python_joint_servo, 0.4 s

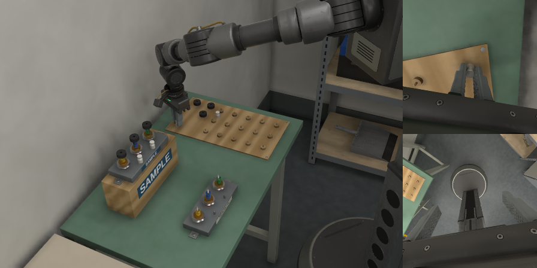R joints 132 15 -83 134 -70 40 -141, 306 -81 478, 0 0 -100, 0 -100 0, 110. L joints 59 59 -89 57 -60 1 14, 461 611 23, 0 0 -100, 96 28 0, 14. Torso joints 896. Base. Camera -889 999 1125, 72 -26 -64, -37 -93 -5
right.servo_j([2.298, 0.264, -1.451, 2.345, -1.223, 0.697, -2.460])
right.gripper.move(0.110)
left.servo_j([1.033, 1.035, -1.546, 0.994, -1.051, 0.012, 0.238])
left.gripper.move(0.014)
torso.move(0.896)
base.move(0.000, 0.000, 0.000)

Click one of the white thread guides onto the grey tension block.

right.servo_j([2.299, 0.264, -1.450, 2.346, -1.222, 0.698, -2.458])
left.servo_j([1.099, 1.213, -1.483, 1.309, -1.181, -0.062, 0.356])
left.gripper.move(0.007)
